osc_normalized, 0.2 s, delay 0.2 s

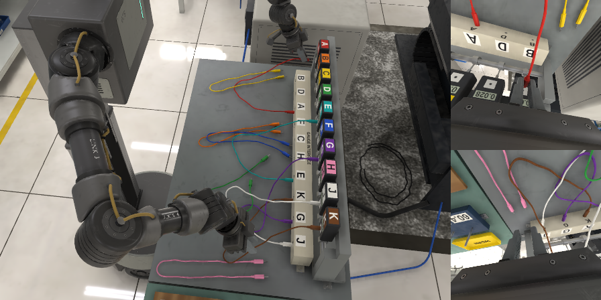R 508 -436 136, 50 0 -87, 0 100 0, 22. L 652 322 178, 49 -1 -87, 1 100 0, 11. Base. Camera 473 -879 1178, -6 59 -81, 99 11 1

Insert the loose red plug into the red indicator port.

[0.000, 0.000, 0.000, 0.000, 0.000, 0.000, 0.60, 0.006, 0.001, -0.004, 0.000, 0.000, 0.000, 1.00, 0.000, 0.000, 0.000]
